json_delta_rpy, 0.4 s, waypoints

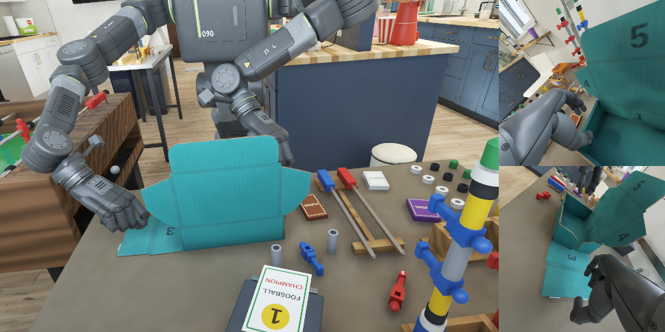R 588 -142 30, 0 5 -100, 17 98 5, 27, tips 16 18 107, 16 76 108, 6 44 74, -10 40 66, -21 39 59. L 496 159 118, 23 1 -97, -47 -87 -12, 40, tips 15 -20 124, 24 -74 125, 6 -74 125, -10 -40 66, -22 -39 59. Base. Camera 1056 201 450, -87 -12 -48, -11 99 -5

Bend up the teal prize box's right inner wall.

{"right": {"position": {"x": 1.7, "y": -1.2, "z": -6.6}, "rotation": {"roll": -0.3, "pitch": -0.3, "yaw": 0.5}, "thumb": {"thumb_x": -0.1, "thumb_y": 0.0, "thumb_z": 0.3}, "index": {"index_x": -0.1, "index_y": -0.3, "index_z": 0.0}, "middle": {"middle_x": -0.5, "middle_y": 0.0, "middle_z": 0.0}, "ring": {"ring_x": -0.1, "ring_y": 0.0, "ring_z": 0.2}, "little": {"little_x": 0.3, "little_y": 0.0, "little_z": 0.0}}, "left": {"position": {"x": 2.1, "y": -8.7, "z": -0.5}, "rotation": {"roll": -2.3, "pitch": 1.4, "yaw": -17.5}, "thumb": {"thumb_x": 0.1, "thumb_y": -0.7, "thumb_z": 0.0}, "index": {"index_x": 0.0, "index_y": 0.1, "index_z": 0.0}, "middle": {"middle_x": 0.0, "middle_y": 0.5, "middle_z": 0.0}, "ring": {"ring_x": 0.3, "ring_y": 0.3, "ring_z": -0.4}, "little": {"little_x": 0.2, "little_y": 0.0, "little_z": 0.1}}}
